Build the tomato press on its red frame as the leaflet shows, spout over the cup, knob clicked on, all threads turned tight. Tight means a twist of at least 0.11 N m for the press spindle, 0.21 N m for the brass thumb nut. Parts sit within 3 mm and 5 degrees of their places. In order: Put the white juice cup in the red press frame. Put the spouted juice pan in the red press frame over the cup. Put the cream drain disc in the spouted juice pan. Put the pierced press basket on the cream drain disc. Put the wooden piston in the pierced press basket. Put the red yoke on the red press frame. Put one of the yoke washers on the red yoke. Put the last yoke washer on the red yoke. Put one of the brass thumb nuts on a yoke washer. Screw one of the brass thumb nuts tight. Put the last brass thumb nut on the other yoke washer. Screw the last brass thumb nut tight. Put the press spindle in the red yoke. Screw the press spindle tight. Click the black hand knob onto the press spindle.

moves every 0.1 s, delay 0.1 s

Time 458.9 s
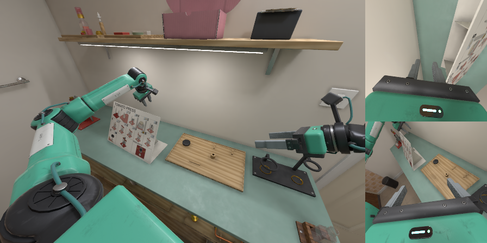C536 R566569322441558556578525557110e630609241 L443593430499590544441535427033e383567339

B515443500
B514447500
B513451500
B512456500
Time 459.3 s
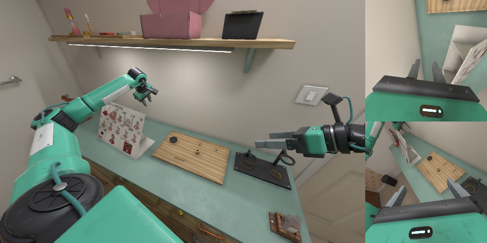C536 R566569322441558556578525557110e630609241 L443593430499590544441535427033e382567339

B511460499
B509464499
B508469500
B507474500
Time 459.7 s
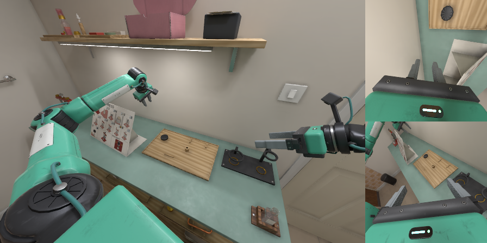C536 R566569322441558556578525557110e630609241 L443593430499590544441535427033e382567339

B506479500
B504484500
B503489500
B501494500
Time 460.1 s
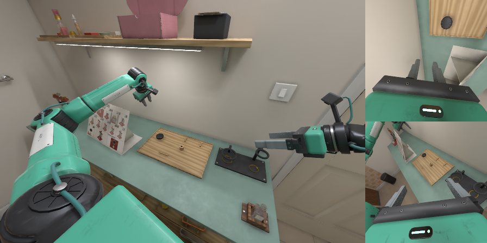C536 R566569322441558556578525557110e630609241 L443593430499590544441535427033e382567339

hold
hold
hold
hold
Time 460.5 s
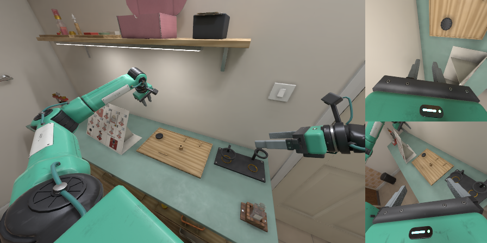C536 R566569322441558556578524557110e631609241 L443593430499590544441535427033e383567339

hold
hold
hold
hold
L500500497500498499500
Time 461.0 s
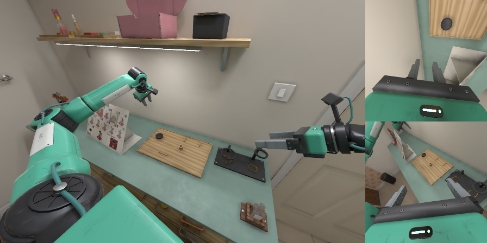C536 R566569322441558556578525557110e631609241 L443593430499590544441535427033e383567339

L501502495500495498500
L502507493500490495500
L503512493500486493500
L503516493499484492500
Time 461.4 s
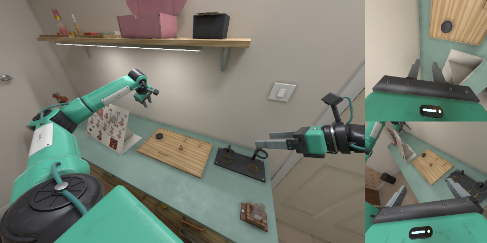C536 R566569322441558556578524557110e631609241 L444596428499590543454538420033e382568338

L503517494498484492500
L503518495498483492500
L504518496498483492500
L504518495498483492500
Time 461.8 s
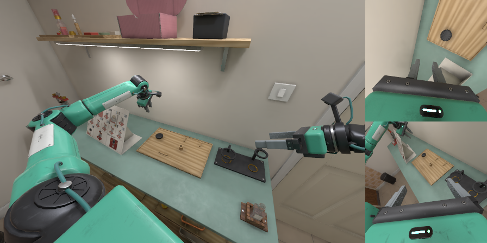C536 R566569322441558556578525557110e631609241 L445605427499591540480539410033e382569338

L504517495497483491503
L504517495497483491500
L504517496497483492506
L504518496497483492500
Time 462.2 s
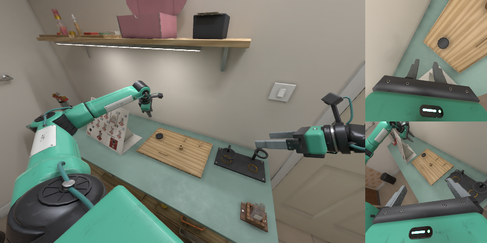C536 R566569322441558556578524557110e631609241 L447613425501593536508536407042e382570338

L504518496498483492507
L503517496498483492500
L504517496498484492508
L504517497498483491500
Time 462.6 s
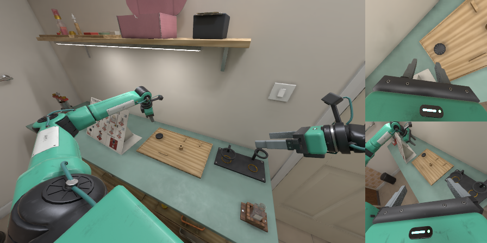C536 R566569322441558556578524557110e631609241 L448621424503594533534530411057e382572338

L504518497498483491507
L504518497499483492500
L504518497500483492505
L504517497500483491500
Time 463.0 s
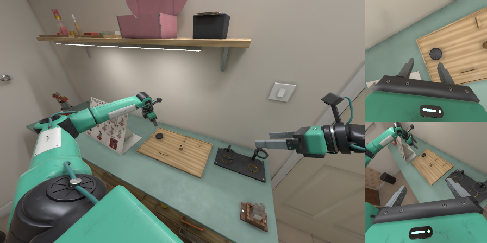C536 R566569322441558556578525557110e631609241 L450629424507594533559523423069e382574337

L504517497500483491500
L504517497500484491500
L504517497501484491500
L504517497501483491500
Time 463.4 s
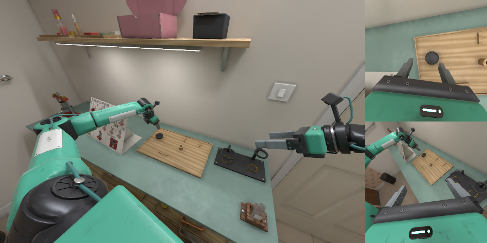C536 R566569322441558556578525557110e631609241 L452637423511593535579514440069e381575336

L505517497501483491503
L505517497501484491500
L505517497501485492500
L504517496501488494500
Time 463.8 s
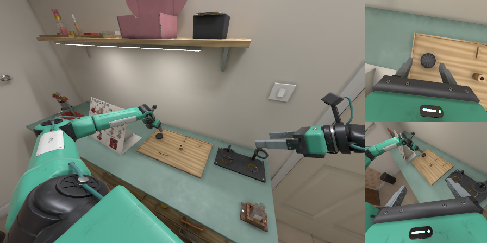C536 R566569322441558556578524557110e631609241 L454645422514591539592503461072e381577336

L504517495501492496500
L504512496
L503506497
hold
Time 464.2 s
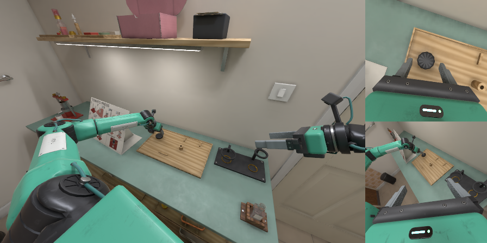C536 R566569322441558556578525557110e631609241 L455651421514590541595500467072e381579336

L500499499
L500499499
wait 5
L501502501
L502507503
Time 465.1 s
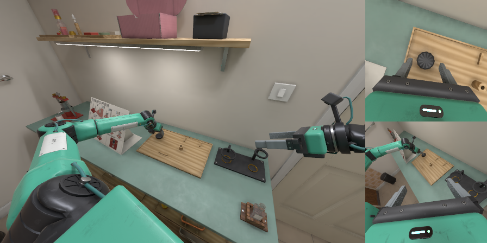C536 R566569322441558556578524557110e631609241 L455651421514590541594500467072e382579336

L502514505
L502518505
L501516502
L500511499
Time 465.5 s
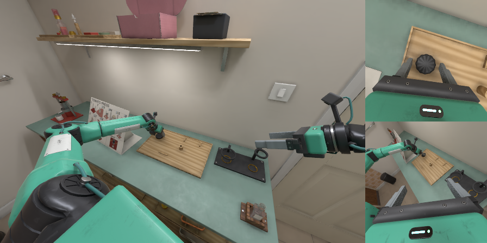C536 R566569322441558556578525557110e631609241 L456658423514590541594500467072e384583337

L500506498
hold
hold
L500499499500500499474
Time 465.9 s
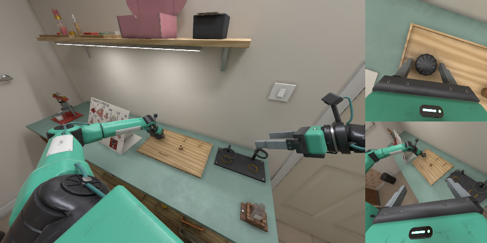C536 R566569322441558556578524557110e631609241 L456660423514590541594500467072e384584337

Le502497503
hold
hold
L500497499
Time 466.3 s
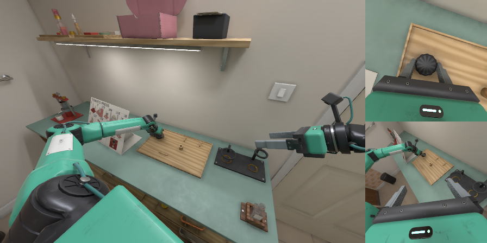C536 R566569322441558556578525557110e631609241 L456660423515590541594499467056e384583338

L500492499
L500486499
L500479498
L500472498
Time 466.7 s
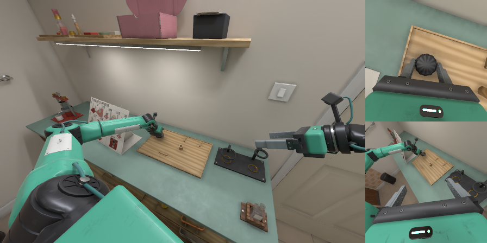C536 R566569322441558556578525557110e631609241 L456656423515590541594499467056e383581337

L499466499
L499461499500499500500
L496454498500497501500
L495447497500496501500
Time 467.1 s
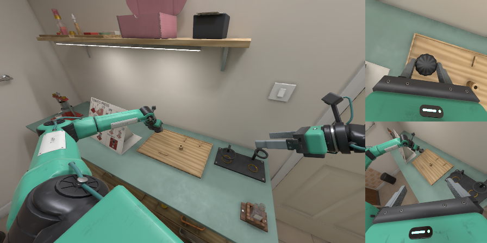C536 R566569322441558556578525557110e631609241 L455640423514590541595500469056e381576336

L492444497500495500500
L491444496500494500500
L490444496500492500500
L490445495500492500500
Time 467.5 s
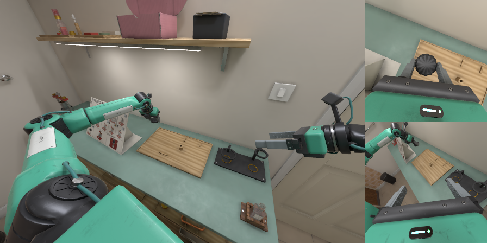C536 R566569322441558556578524557110e631609241 L451617422510590542598500478056e378570334

L490446496500493500500
L489448496500494500500
L490458497500495500500
L492469497
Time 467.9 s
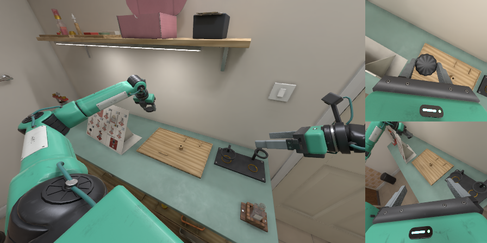C536 R566569322441558556578525557110e631609241 L447596421506590543599500487056e378567334

L496482498
L498490499
hold
L500497499500499500500
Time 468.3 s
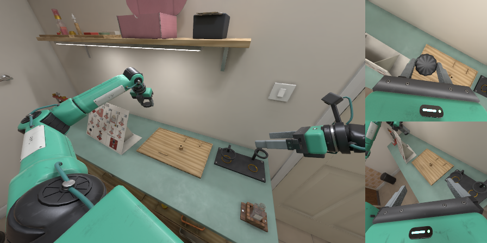C536 R566569322441558556578525557110e631609241 L445591421506590543599500487056e378567334

L500498498
hold
hold
B499502500
B498507500
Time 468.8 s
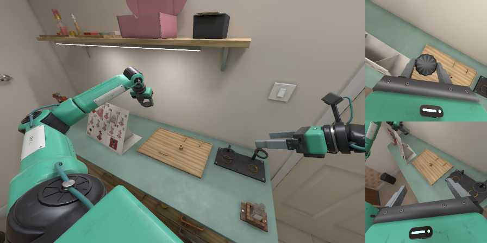C536 R566569322441558556578525557110e630609241 L445591421505590543599500488056e378567334

B497512500
B496518500
B495523500
B493527500
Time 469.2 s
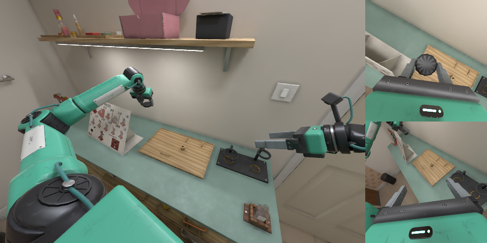C536 R566569322441558556578525557110e629609242 L445591421505590543599500488056e376567335

B492532500
B491537500
B490541500
B488545500
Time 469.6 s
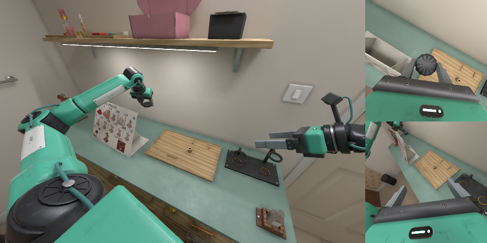C536 R566569322441558556578525557110e628609242 L445591421505590543599500488056e375567335

B487550500
B487554500
B486557500
B485560500
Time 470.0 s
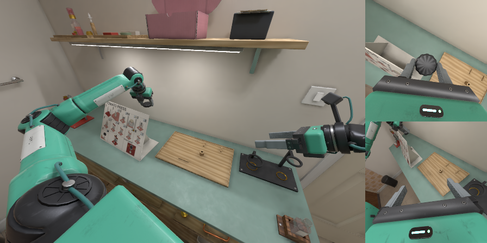C536 R566569322441558556578524557110e627609242 L445591421505590543599500488056e375567336

B484563501
B484565501
B483568500
B482570500
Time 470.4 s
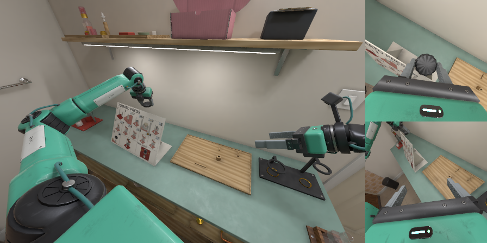C536 R566569322441558556578524557110e627609242 L445591421505590543599500488056e374567336

B482572500
B482573500
B482574500
B481575500
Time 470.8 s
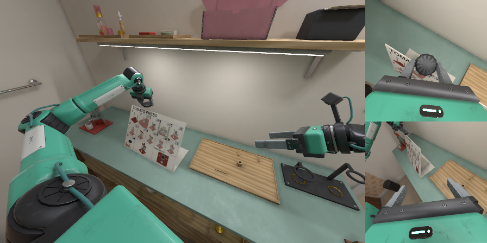C536 R566569322441558556578524557110e627609242 L445591421505590543599500488056e374567336

B481575500
B481575500
B482574501
B482573501
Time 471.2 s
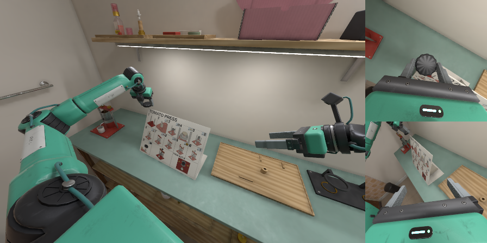C536 R566569322441558556578524557110e627609242 L445591421505590543599500488056e374567336

B482572500
B482571500
B483569500
B484566500
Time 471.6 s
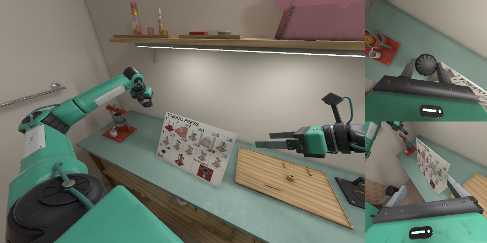C536 R566569322441558556578525557110e627609242 L445591421505590543599500488056e375567336

B484563500
B484561500
B485558500
B487555500
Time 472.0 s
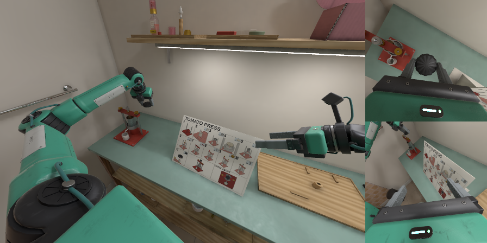C536 R566569322441558556578525557110e628609241 L445591421505590543599500488056e375567335

B488550501
B488546500
B489542500
B491539500
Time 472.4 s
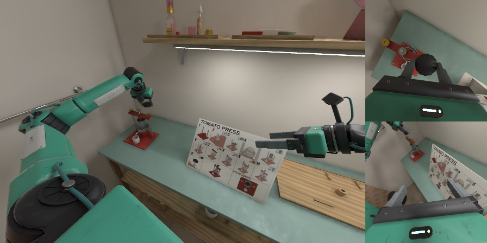C536 R566569322441558556578525557110e629609241 L446591421505590543599500488056e377567335

B492534500
B493529500
B494523500
B495519500
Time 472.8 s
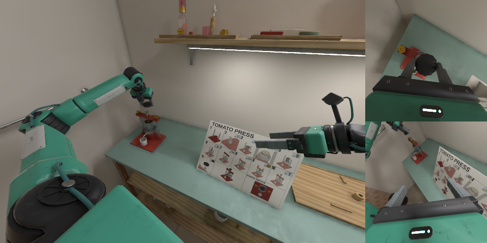C536 R567569322441558556578524557110e630609240 L446591421505590543599500488056e378567335

B496514500
B498509500
hold
hold
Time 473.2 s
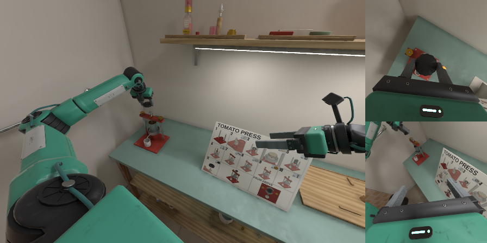C536 R567569322441558556578524557110e631609240 L446591421505590543599500488056e379567335

hold
hold
hold
hold
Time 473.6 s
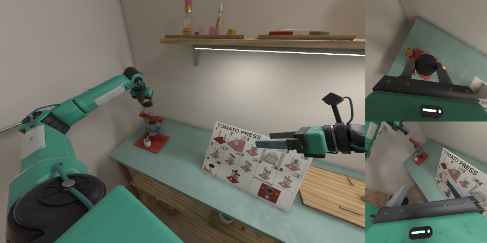C536 R566569322441558556578525557110e630609241 L445591421505590543599500488056e378567334

hold
hold
L503503496
L505508495
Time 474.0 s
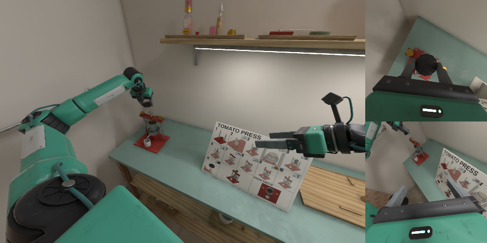C536 R566569322441558556578525557110e631609241 L445591421505590543599500488056e378567334

L505513498500500501500
L503515501
L502511501
L501506499
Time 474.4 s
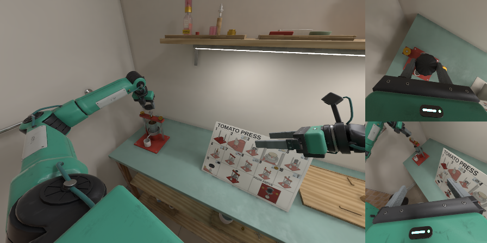C536 R566569322441558556578525557110e631609241 L447597421504590543599501488056e378568335

hold
hold
hold
hold
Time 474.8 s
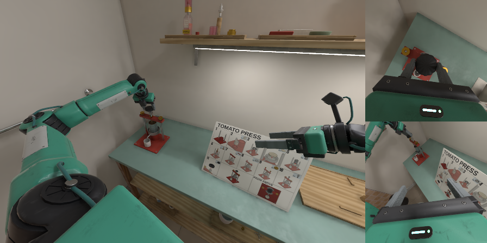C536 R566569322441558556578525557110e631609241 L447598421505590543599501488056e378568334

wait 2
L500499500
L501500501
L501501502
L501501502
L501501501501501499500
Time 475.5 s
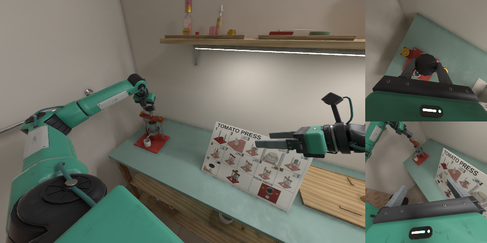C536 R566569322441558556578525557110e631609241 L447599422505590543599501488056e379568335

L501501500
L500502499
L500503499
L500503499
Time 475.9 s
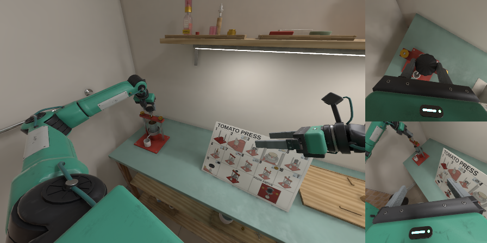C536 R566569322441558556578524557110e631609241 L448601423506590543599500487056e379568335

L500503498
L500503498
L500504499
L500502499
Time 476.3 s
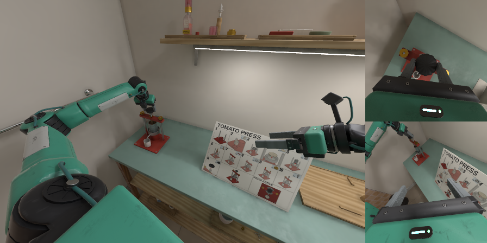C536 R566569322441558556578524557110e631609241 L447603423506590543599500487056e378568334

hold
hold
hold
L500501499
L500504499
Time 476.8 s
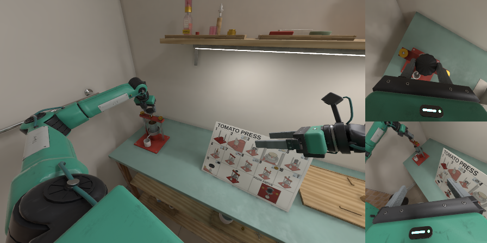C536 R566569322441558556578524557110e631609241 L447603423506590543599500487056e378568334

L500507499
L500511499
L500513499
L500515499
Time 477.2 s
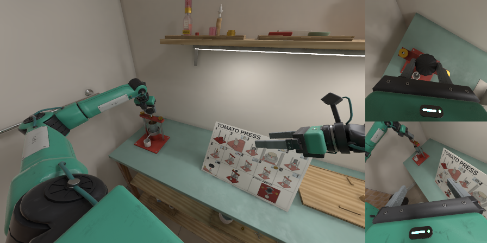C536 R566569322441558556578524557110e630609242 L447604424506589545599499487056e377568335

L500515499
hold
hold
L500511499
L500506499
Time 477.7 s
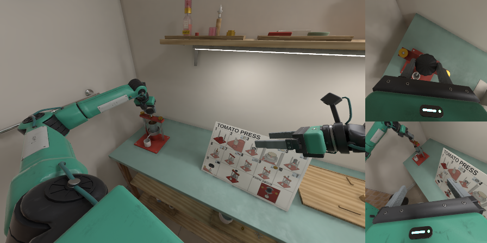C536 R566569322441558556578524557110e630609242 L447604424506589545599499487056e377568335

L500501499
L500496499
hold
L500495499
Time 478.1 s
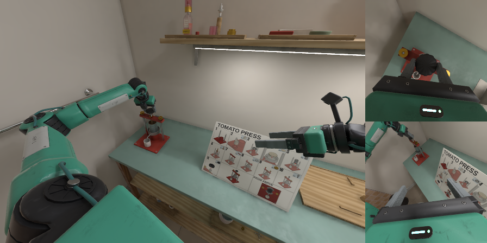C536 R566569322441558556578525557110e631608241 L447604423506590543599500487056e378568334

hold
hold
L500496499
L500498499500500500510
L500498499500500500509
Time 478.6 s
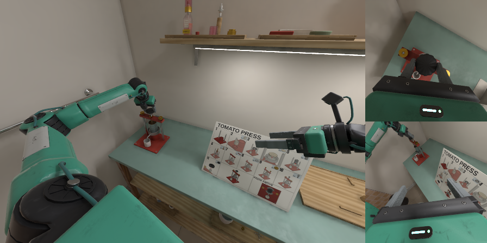C536 R566569322441558556578524557110e631608241 L447603423506590543599500488066e378568334

hold
hold
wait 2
L500492497
L500484496500500500503
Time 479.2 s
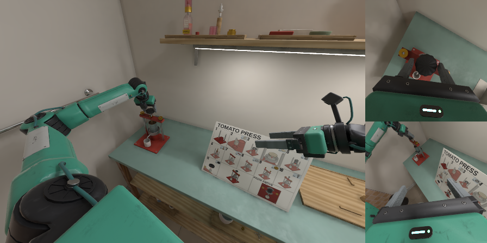C536 R566569322441558556578525557110e631609241 L447603423506590543599500487065e378568334

L501473491
L501466484500500500509
L501469471499500501500
L501476460499500501510
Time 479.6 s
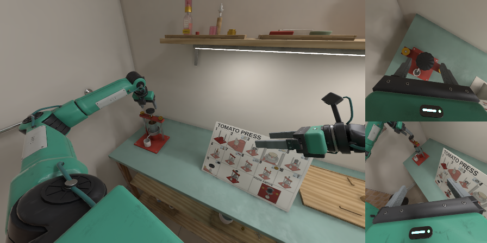C536 R566569322441558556578525557110e631609241 L447592418506590543599500488077e377566333

L502483453499500500500
L501486451498500500510
L501488452
L502489457498500500503
